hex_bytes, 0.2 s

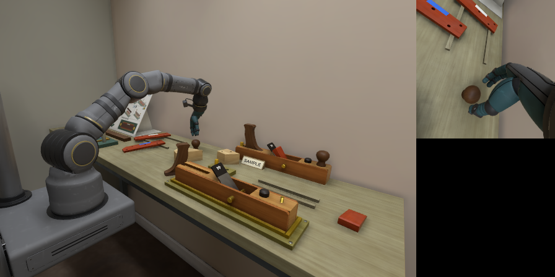R -52 251 986, 9 96 -26, -32 28 91, 52, tips 13 7 105, 17 71 106, 3 72 105. Base. Camera 335, 1 27 96, 100 -3 0

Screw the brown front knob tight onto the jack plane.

7FE82989A8008008005B5800800800800800800800800800800800800
